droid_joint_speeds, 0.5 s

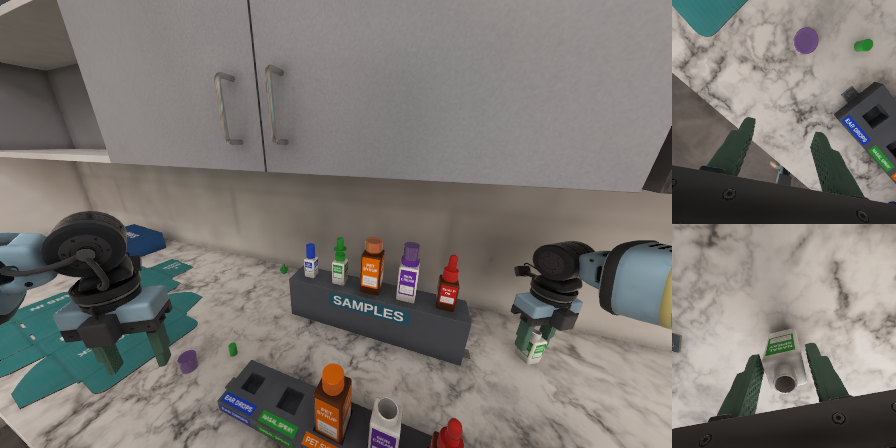R joints 131 52 -117 71 104 -80 7, 582 -441 50, 0 0 -100, 16 -99 0, 45. L joints 138 60 -102 110 -77 94 -120, 462 316 143, 1 0 -100, 20 -98 0, 59. Torso joints 423. Base. Camera 199 0 472, 94 0 -34, 0 -100 0

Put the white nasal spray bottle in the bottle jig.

[0.05, 0.01, 0.02, 0.06, 0.00, -0.06, 0.05, 0.72, 0.00, 0.00, 0.00, 0.00, 0.00, 0.00, 0.00, 0.47, 0.000, 0.000, 0.000, 0.000]
